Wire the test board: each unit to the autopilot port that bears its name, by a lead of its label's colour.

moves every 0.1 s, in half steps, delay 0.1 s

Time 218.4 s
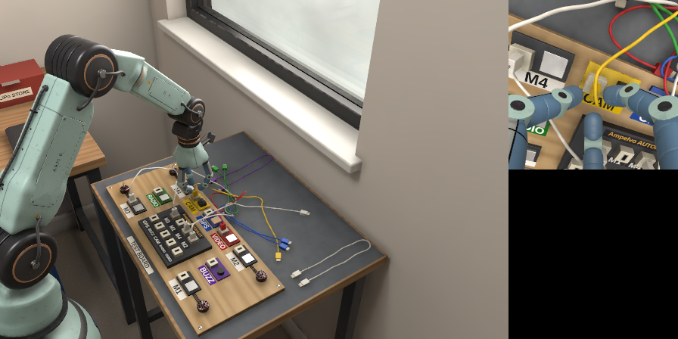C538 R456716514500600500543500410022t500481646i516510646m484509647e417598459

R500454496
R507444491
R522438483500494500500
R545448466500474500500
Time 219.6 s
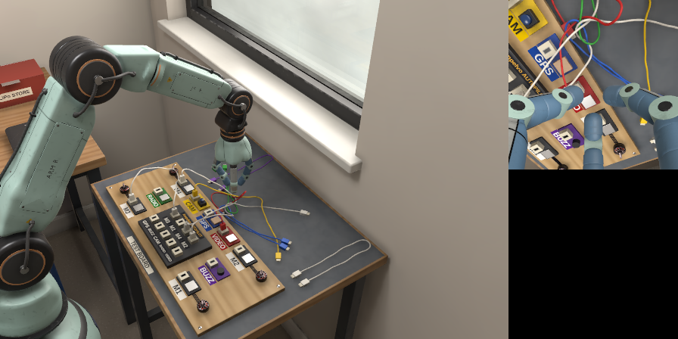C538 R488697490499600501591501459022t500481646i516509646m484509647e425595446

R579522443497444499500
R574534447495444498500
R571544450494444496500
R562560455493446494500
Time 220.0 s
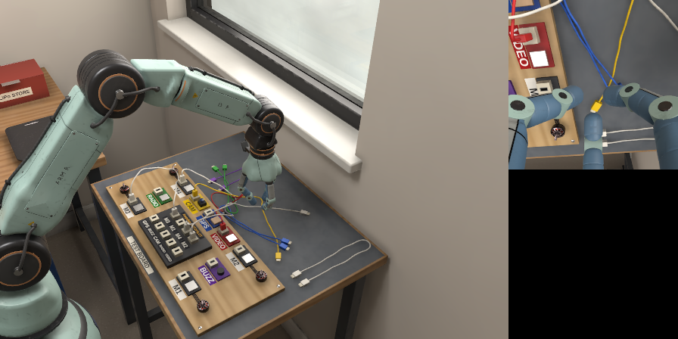C538 R505702478500600499600500500022t500481646i516509646m484509647e436601444

R552572463493448492500
R536576476495460493500
R520572486499474496500
R508556493499488496500
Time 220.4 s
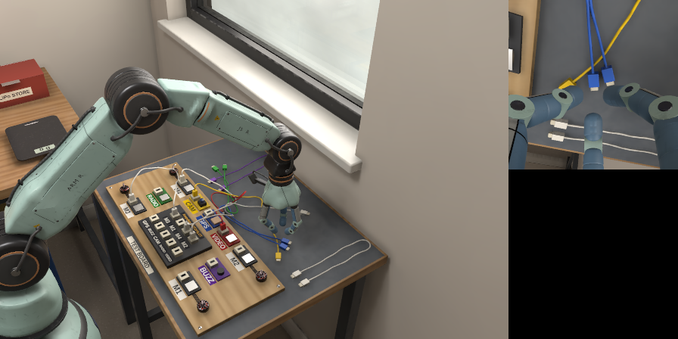C538 R517717470505600496593497536022t500481646i516509646m484509647e445610445

R501536497
R498516501
R500504500500500500500
R500500500
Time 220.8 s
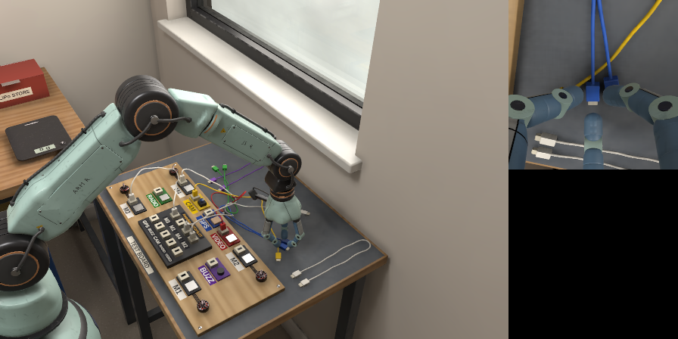C538 R518726469506600495591496542022t500481646i516509646m484509647e448613446

hold
hold
R500498504496500495500
R501498508494500489500
R500498513490500485500
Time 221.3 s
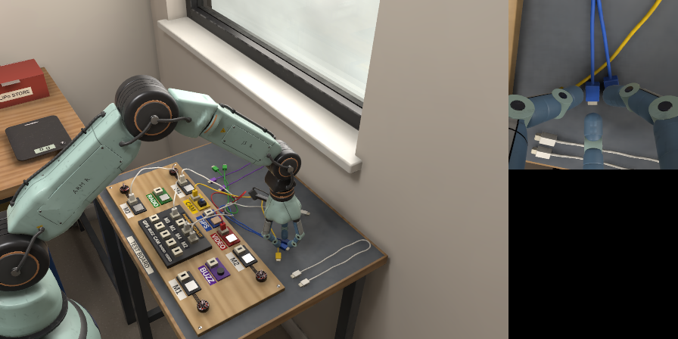C538 R518725469508600494591495542022t500481646i516509646m484509647e448613446

R501498515487498482500
R500500517486498480500
R502500516486500480500
R501504515490500485500
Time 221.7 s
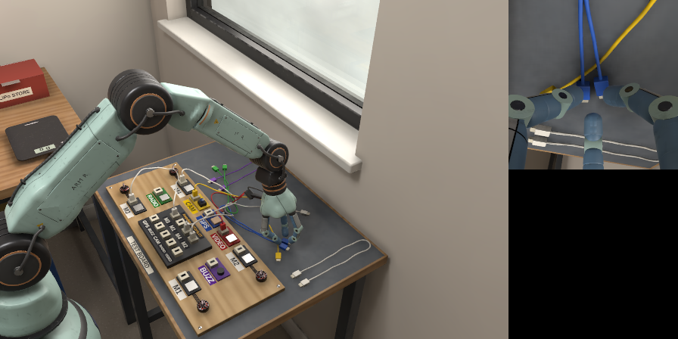C538 R519725472521597486589487543022t500481646i516509646m484509647e444612450

R502508512495500493500
R502510506497500497500
R501512502
R499510503
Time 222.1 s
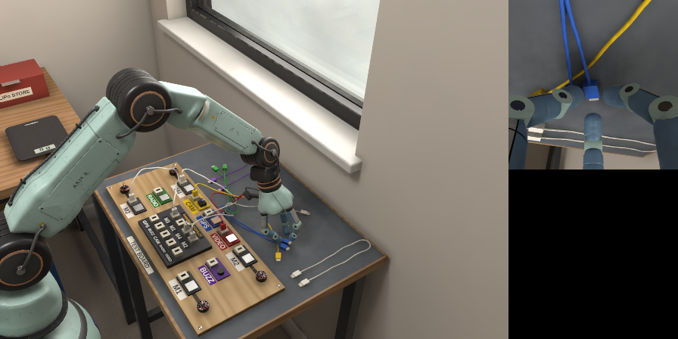C538 R520726474528594481588483544022t500481646i516509646m484509647e443613453

R502506506
R507504508
R508502510t500500501
R508502510
